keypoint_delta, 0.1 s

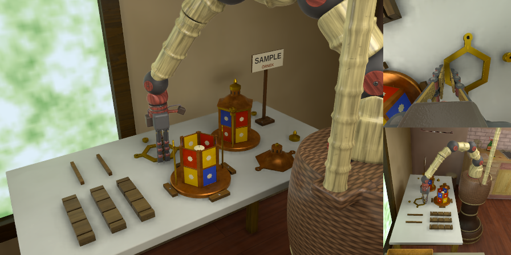R -135 645 1116, 0 100 0, -29 0 96, 14. Base. Camera 1444, -2 43 90, 100 5 0

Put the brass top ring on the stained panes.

R500487500496501514504501486 B500500500
